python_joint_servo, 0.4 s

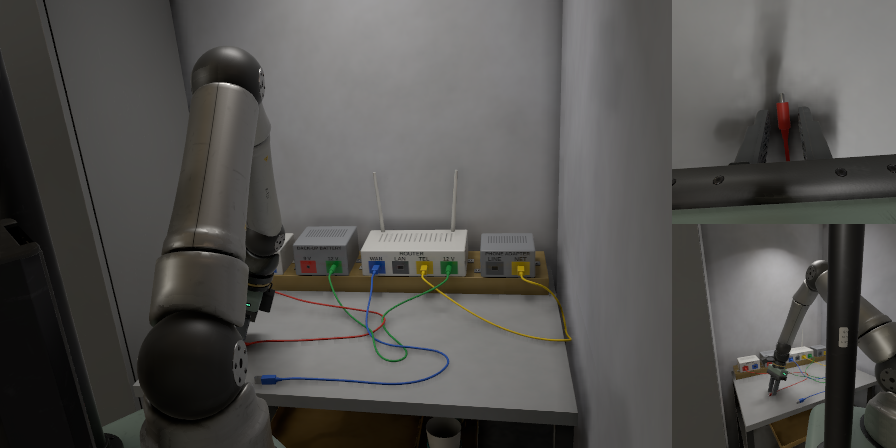R joints -45 41 7 111 30 32 -117, 284 422 21, -27 22 -94, 63 78 0, 27. Torso joints 514. Base. Camera -162 -590 621, 54 77 -34, 80 -60 -10
arm.servo_j([-0.786, 0.713, 0.126, 1.935, 0.524, 0.565, -2.038])
arm.gripper.move(0.027)
torso.move(0.514)
base.move(0.000, 0.000, 0.000)

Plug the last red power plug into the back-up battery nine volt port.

arm.servo_j([-0.784, 0.721, 0.130, 1.935, 0.526, 0.554, -2.042])
